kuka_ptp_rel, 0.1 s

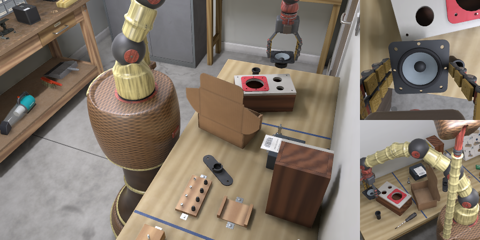R joints -41 29 22 74 -1 54 119, 545 446 174, 1 0 -100, -98 -21 -1, 103. Torso joints 286. Base. Camera 692 -876 935, -35 66 -66, 91 41 -7

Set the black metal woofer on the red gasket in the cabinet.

PTP_REL {A1 0.83, A2 -3.90, A3 1.22, A4 4.08, A5 -0.23, A6 -1.56, A7 -2.36}
GRIP(93.2)
